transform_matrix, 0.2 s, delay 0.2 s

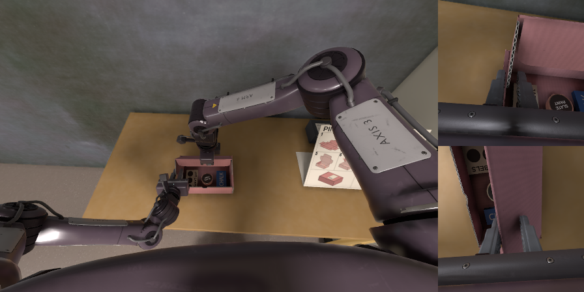R 497 12 174, 11 -1 -99, 99 -8 11, 24. L 477 143 120, 89 -5 -45, -5 -100 2, 16. Base. Camera 128 -3 802, 57 -4 -82, -7 -100 0
right matrix: 0.082 0.991 0.109 0.497 0.997 -0.082 -0.010 0.012 -0.001 0.110 -0.994 0.174; gripper: 0.024
left matrix: 0.453 -0.050 0.890 0.477 -0.007 -0.999 -0.052 0.143 0.892 0.017 -0.453 0.120; gripper: 0.016
base: 0.000 0.000 0.000

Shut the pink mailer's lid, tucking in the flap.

right matrix: 0.083 0.991 0.103 0.497 0.997 -0.082 -0.009 0.012 0.000 0.104 -0.995 0.174; gripper: 0.021
left matrix: 0.484 -0.054 0.874 0.449 -0.013 -0.998 -0.054 0.153 0.875 0.014 -0.484 0.137
